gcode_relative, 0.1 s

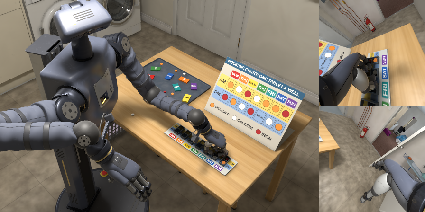R 383 -380 390, 0 0 -100, 100 0 0, 96, tips 15 -12 123, 21 106 124, 4 106 125, -13 107 122, -28 104 102. L 568 129 24, 0 0 -100, -100 -3 0, 12, tips 17 -28 107, 18 -66 108, 6 -43 74, -10 -40 66, -22 -39 60. Base. Camera 661 -912 1236, -24 70 -67, 95 33 0

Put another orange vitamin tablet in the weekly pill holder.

T2 G91 G1 X-4.5 Y8.4 Z4.5 A0.0 B0.0 C1.0 S12.0
